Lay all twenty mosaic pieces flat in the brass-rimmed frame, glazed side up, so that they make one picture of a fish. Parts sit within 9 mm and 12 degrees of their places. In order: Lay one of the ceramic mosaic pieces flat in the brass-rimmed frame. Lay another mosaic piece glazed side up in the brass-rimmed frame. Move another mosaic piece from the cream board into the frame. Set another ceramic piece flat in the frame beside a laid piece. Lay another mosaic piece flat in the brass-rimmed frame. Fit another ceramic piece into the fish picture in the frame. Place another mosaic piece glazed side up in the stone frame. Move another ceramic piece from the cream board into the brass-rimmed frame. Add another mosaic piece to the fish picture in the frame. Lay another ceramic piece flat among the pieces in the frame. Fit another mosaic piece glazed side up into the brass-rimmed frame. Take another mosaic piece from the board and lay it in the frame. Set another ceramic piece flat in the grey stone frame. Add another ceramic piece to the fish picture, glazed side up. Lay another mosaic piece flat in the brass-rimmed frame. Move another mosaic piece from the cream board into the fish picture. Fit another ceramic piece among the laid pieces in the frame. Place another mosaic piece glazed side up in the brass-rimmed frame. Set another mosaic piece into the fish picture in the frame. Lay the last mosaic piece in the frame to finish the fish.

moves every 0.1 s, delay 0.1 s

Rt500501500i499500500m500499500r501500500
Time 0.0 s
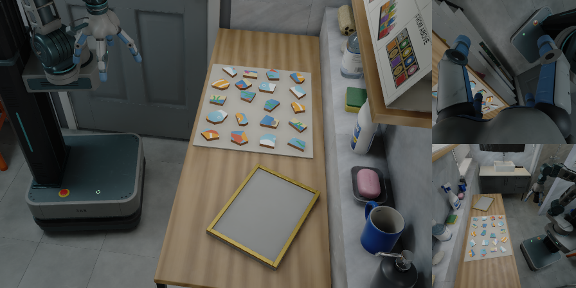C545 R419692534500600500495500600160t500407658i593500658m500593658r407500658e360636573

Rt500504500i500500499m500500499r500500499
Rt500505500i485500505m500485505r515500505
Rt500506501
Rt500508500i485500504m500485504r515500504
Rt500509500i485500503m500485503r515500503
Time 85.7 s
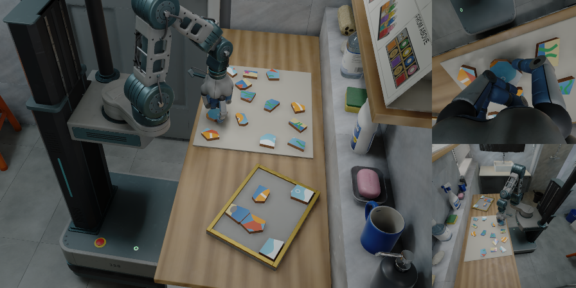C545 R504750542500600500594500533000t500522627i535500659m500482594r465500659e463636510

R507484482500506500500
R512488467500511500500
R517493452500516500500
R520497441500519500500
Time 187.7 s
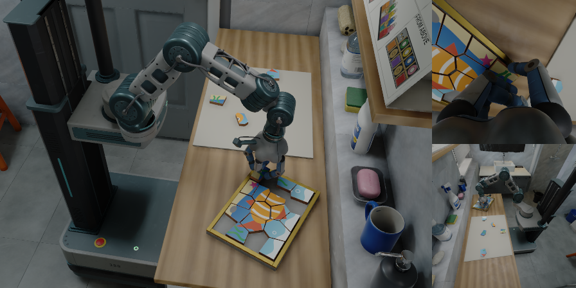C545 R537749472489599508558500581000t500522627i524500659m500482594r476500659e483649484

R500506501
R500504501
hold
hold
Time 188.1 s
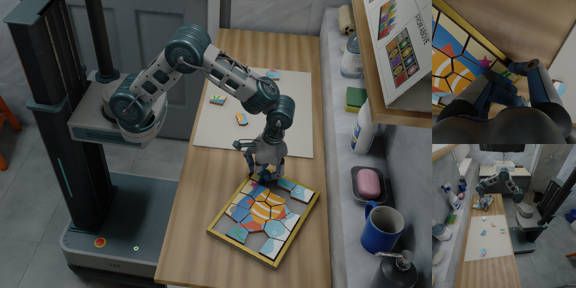C545 R537751473489599508558500581000t500522627i524500659m500482594r476500659e484650484

hold
Ri507500500r493500500
Ri506500499r494500499
Ri506500499r494500499
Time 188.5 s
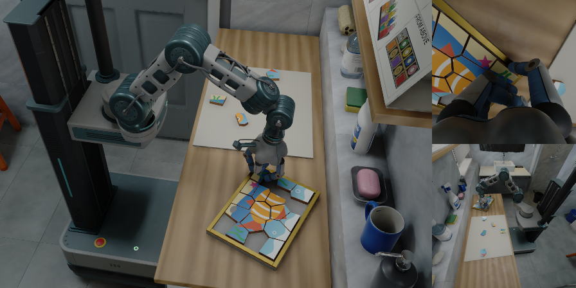C545 R537751473489599508558500581000t500522627i526500658m500482594r474500658e484650484

Rr496500500
Ri501500500r499500500
hold
hold
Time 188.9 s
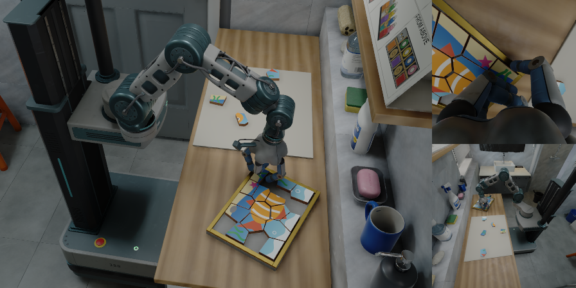C545 R537751473489599508558500581000t500522627i531500658m500482594r469500658e484650484

hold
hold
R500497500
R500493500
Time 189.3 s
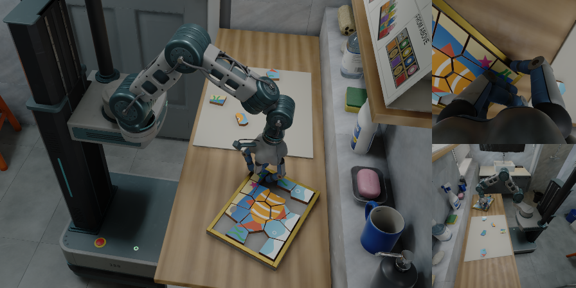C545 R537751473489599508558500581000t500522627i530500658m500482594r470500658e484650484

R500490500
R500489502
R501489509500499500500
R503489518500497499500
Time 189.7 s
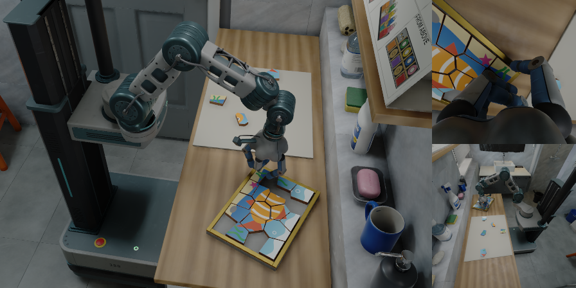C545 R537747473489599508558500582000t500522627i530500658m500482594r470500658e483649485

R505492534499495499500
R507495548499493499500
R510498559499492499500
R511499563499491499500
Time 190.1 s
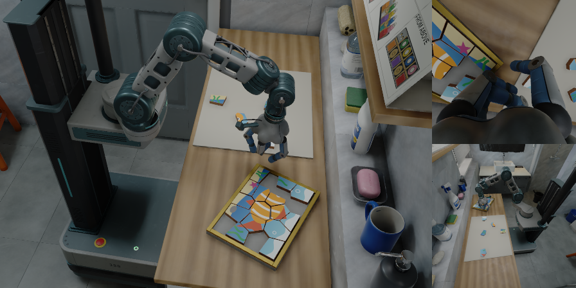C545 R540744489490599506551500586000t500522627i530500658m500482594r470500658e482646491

R510500565499490499500
R511499566500490498500
R510500566500490498500e510503528
R510500566500490498500
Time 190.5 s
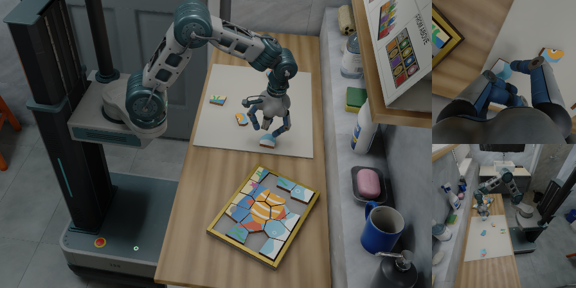C545 R545744516492600503539500592000t500522627i530500658m500482594r470500658e486645504

R510500566500490498500
R511500566500490498500
R510500566500490498500
R510500565500491498500
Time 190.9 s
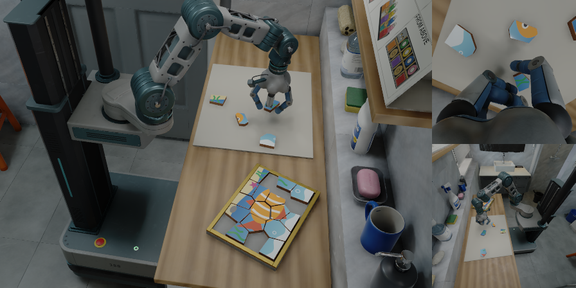C545 R549744544494600501525500597000t500522627i530500658m500482594r470500658e492647517

R511500565500491498500
R511500565500490498500
R510500566500490498500
R510500565500490497500
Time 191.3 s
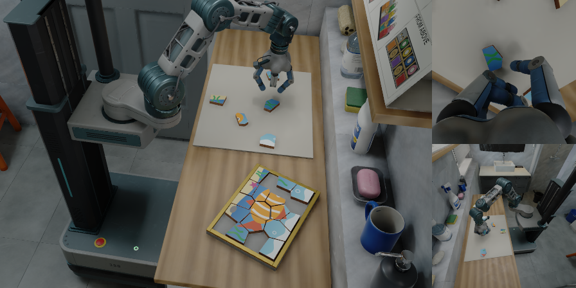C545 R554744572496600500511500599000t500522627i530500658m500482594r470500658e499651534

R509501561500491497500e511518539
R509502555501492498500
R507502544501494498500
R505502534500495498500
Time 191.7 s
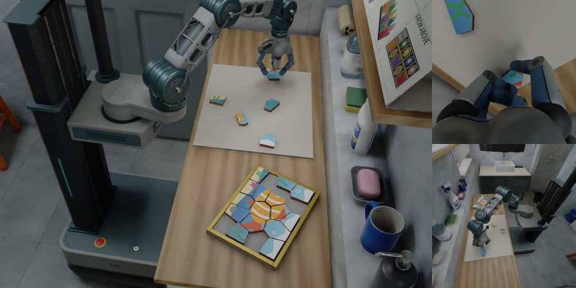C545 R558745596499600500498500600000t500522627i530500658m500482594r470500658e505658551

R503501521500497499500
R502501512501498499500
hold
R500500502
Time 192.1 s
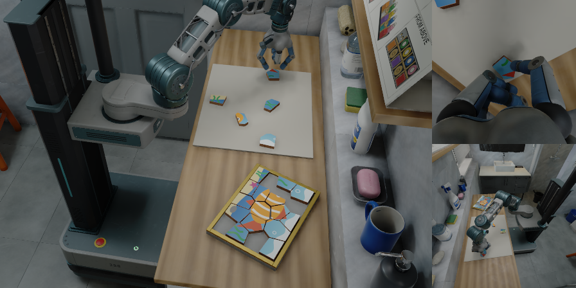C545 R560745605500600500494500600000t500522627i530500658m500482594r470500658e507661559

R500500500500500500500
hold
hold
hold
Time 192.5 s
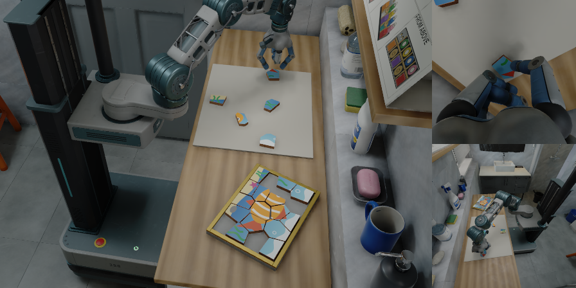C545 R560745605500600500494500600000t500522627i530500658m500482594r470500658e507661559

hold
R500507500
R500514499
R500517499
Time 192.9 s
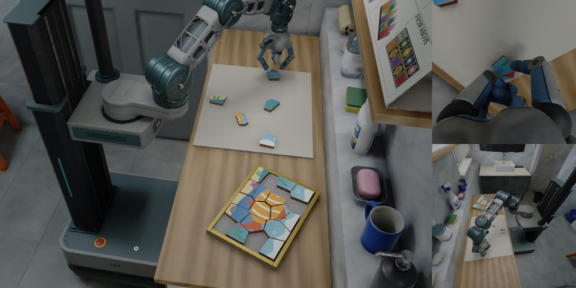C545 R560747605500600500494500600000t500522627i530500658m500482594r470500658e507662559

R500514500
R500509500
hold
R500500500
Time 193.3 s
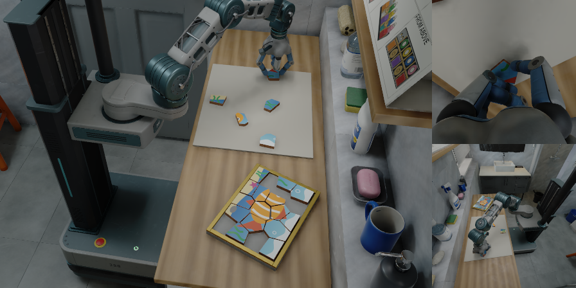C545 R560752604500600500494500600000t500522627i530500658m500482594r470500658e508664560

hold
Ri494500501r506500501
hold
Ri494500501r506500501
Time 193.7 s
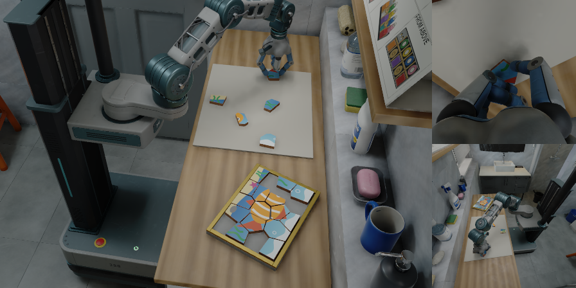C545 R560752605500600500494500600000t500522627i528500658m500482594r472500658e508664560

Ri492500499r508500499
Ri493500499r508500499
Ri491500498r510500498
Ri490500497r511500496
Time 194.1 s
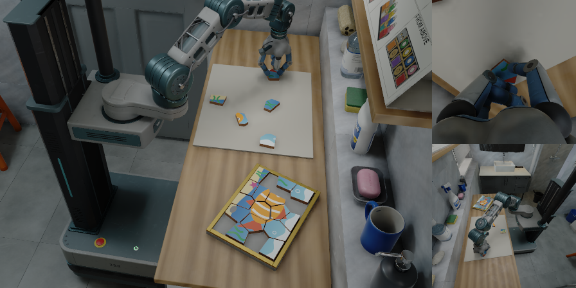C545 R560752605500600500494500600000t500522627i523500659m500482594r477500659e508664560

Ri488500495r514500494
Ri486500494
hold
hold
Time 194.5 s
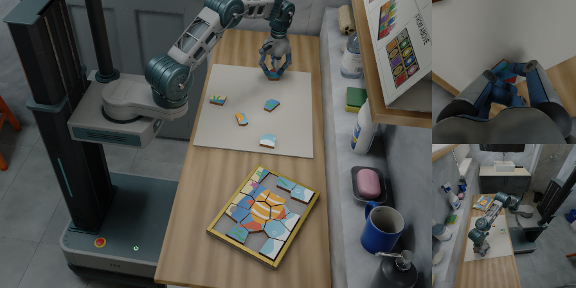C545 R560752605500600500494500600000t500522627i523500660m500482594r477500660e508664560

R500497500
R500494500
R500489499
R500487497
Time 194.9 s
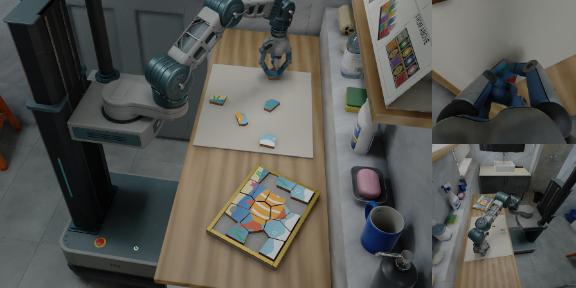C545 R560750605500600500494500600000t500522627i523500660m500482594r477500660e508663559

R499486491500501500500
R497487481500502500500
R494491465500503500500
R493494451500504500500
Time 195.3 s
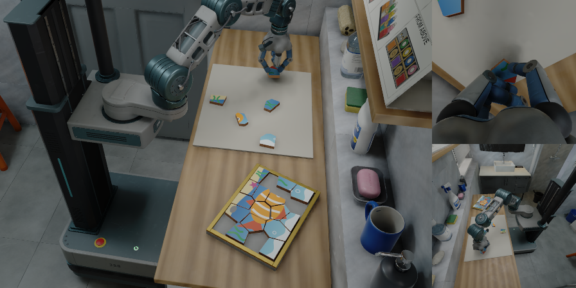C545 R559745599501600500495500600000t500522627i523500660m500482594r477500660e506660556

R492497441500505501500
R491498436500505501500
R490499433500505500500
R489499432500506500500
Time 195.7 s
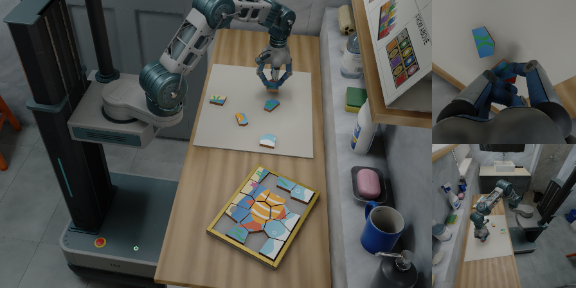C545 R555744574500600500503500600000t500522627i523500660m500482594r477500660e500652540

R489500433499506501500e481492458
R490500434499506501500e482493461
R490500433500506500500
R491500433500505500500
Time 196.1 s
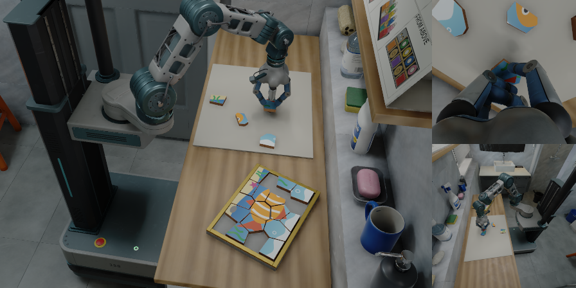C545 R550744546500600500511500599000t500522627i523500660m500482594r477500660e492647522

R490500433500505501500
R490499433500506501500
R490499433499506500500
R490500433499506500500
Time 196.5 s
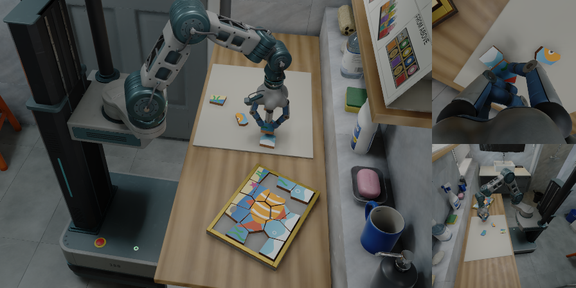C545 R546744518500600501519499598000t500522627i523500660m500482594r477500660e484644508

R490500433500506500500
R491500433500506500500
R490500434499505500500
R490500434499505500500
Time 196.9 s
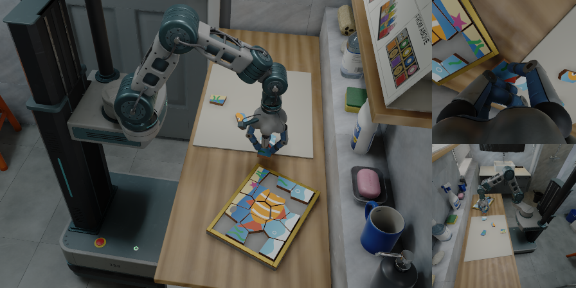C545 R541744489500600501527499596000t500522627i523500660m500482594r477500660e479644496

R490499433500506500500e493508471
R490499433500506500500
R490500433499506500500
R491500434499506500500
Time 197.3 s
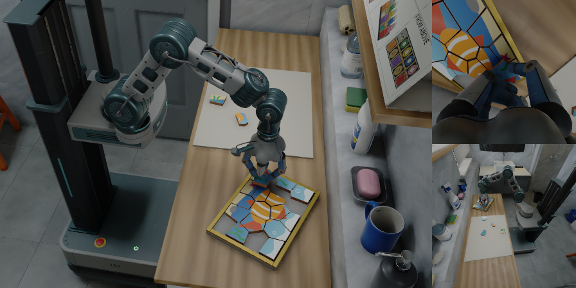C545 R537744461500600501535499594000t500522627i523500660m500482594r477500660e476646484

R491500434500505500500
R490500434500505500500
R490501438499505500500
R492502444499505499500
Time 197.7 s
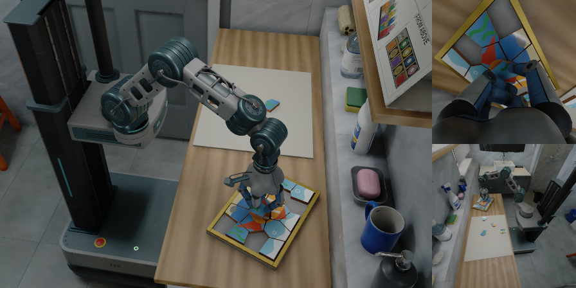C545 R532744433500600501542499591000t500522627i523500660m500482594r477500660e476652471

R494502455499504499500
R495501466499503500500
R497500479499502500500
R499500488
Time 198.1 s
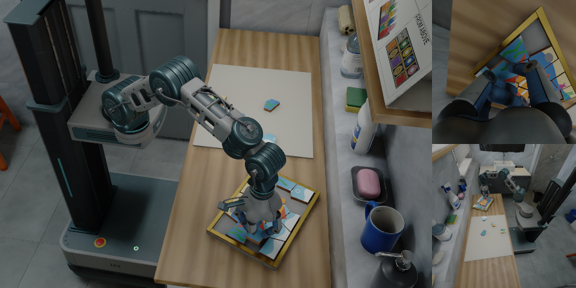C545 R530745416500600500547500588000t500522627i523500660m500482594r477500660e478658462

R499500495
R500500499
hold
hold
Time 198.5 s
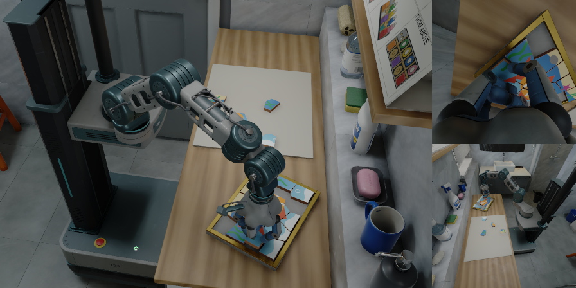C545 R529745413501600500547500588000t500522627i523500660m500482594r477500660e478660460

hold
hold
hold
hold
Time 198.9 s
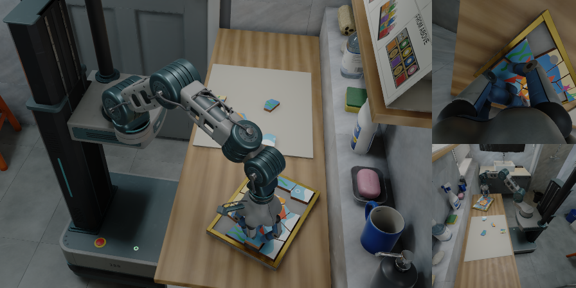C545 R529745414501600500547500588000t500522627i523500660m500482594r477500660e478659460

hold
R500502499
R500505499
R500506499
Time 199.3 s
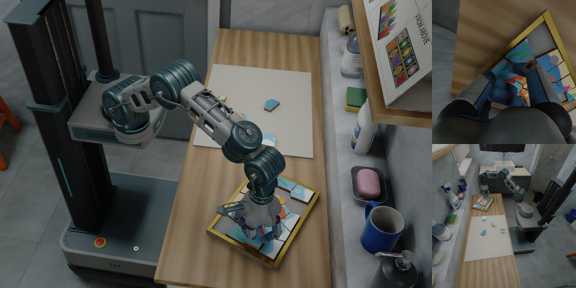C545 R529746413501600500547500588000t500522627i523500660m500482594r477500660e478660460

R500506500
R500506500
R500506500
hold
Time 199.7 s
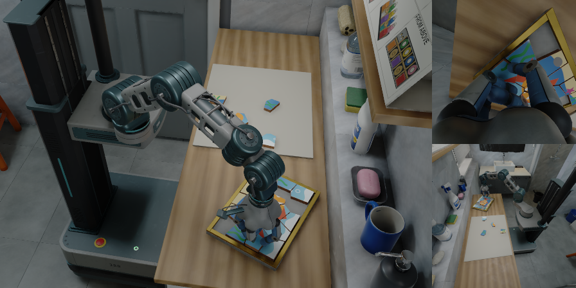C545 R529748413501600500547500588000t500522627i523500660m500482594r477500660e478661460

hold
hold
Ri506500499r494500499
hold
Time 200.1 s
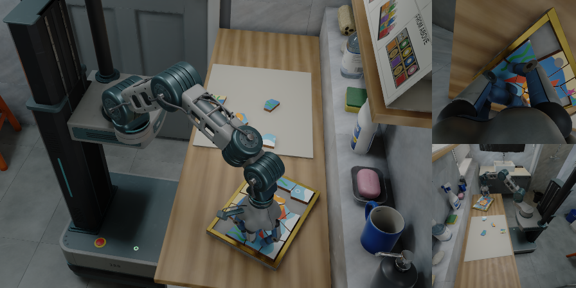C545 R529749413501600500547500588000t500522627i523500660m500482594r477500660e478661460

hold
Ri506500499r494500499
Ri506500499r494500499
Ri506500499r494500499
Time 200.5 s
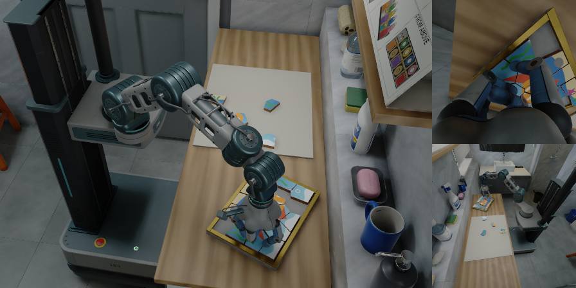C545 R529749413501600500547500588000t500522627i530500658m500482594r471500658e478661460

Ri507500499r493500499
Ri508500500r492500500
Ri508500500r492500500
Ri506500500r494500500
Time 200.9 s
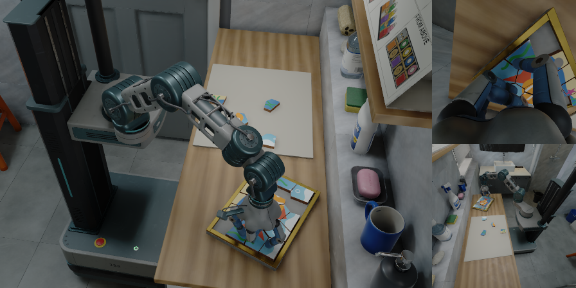C545 R529749413501600500547500588000t500522627i538500658m500482594r462500658e478661460

Rr496500500
hold
hold
R500498500
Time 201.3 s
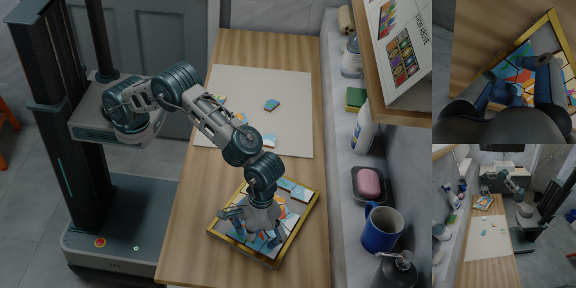C545 R529749413501600500547500588000t500522627i543500657m500482594r457500658e478661460

R500496500
R500494501
R500493503500501500500
R499492510500503500500
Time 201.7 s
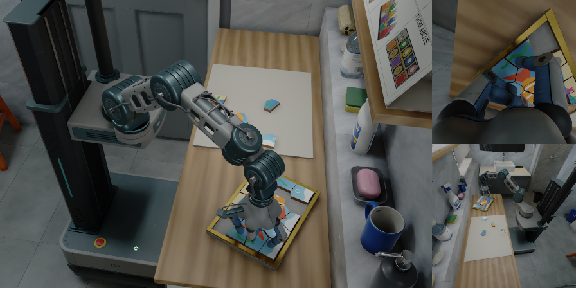C545 R529747413501600500548500588000t500522627i543500657m500482594r457500658e478660460

R499493520500505500500e493490509
R499494536500509500500
R497496550501513500500
R498498562501516500500
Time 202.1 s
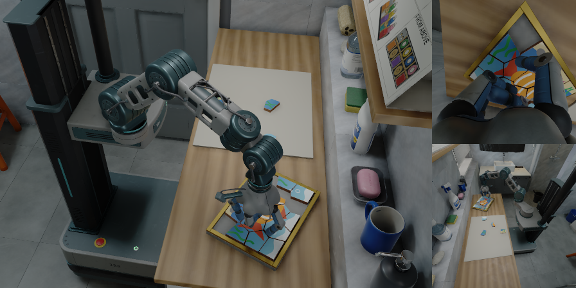C545 R529744424501600500556500583000t500522627i543500657m500482594r457500658e475655464

R498499567500517501500
R498500570500518501500
R497500570501518500500
R497500570501518500500
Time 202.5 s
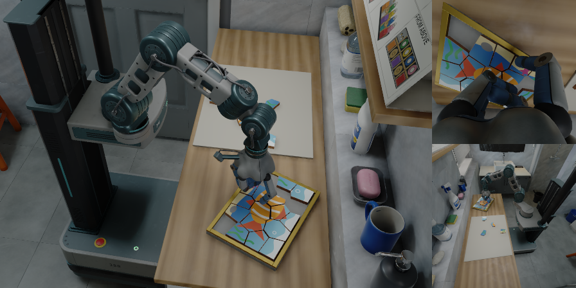C545 R528744453501600499575500566000t500522627i543500657m500482594r457500658e471645479

R497499570501518501500
R498500571501518501500
R498500570501518500500
R497500569501518500500e496495522
